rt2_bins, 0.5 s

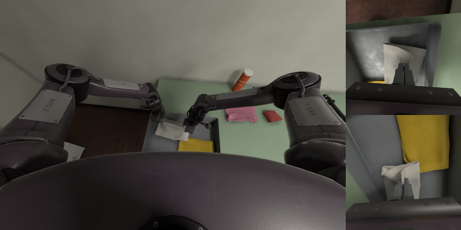R 391 -96 127, -1 12 -99, -96 28 4, 3. L 454 84 127, -6 -9 -99, 96 -28 -3, 2. Base. Head 0 62. Camera 122 0 843, 47 0 -89, 0 -100 0

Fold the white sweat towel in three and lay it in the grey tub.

0 139 127 122 126 122 128 255 140 124 121 127 125 128 255 128 128 128 128 128
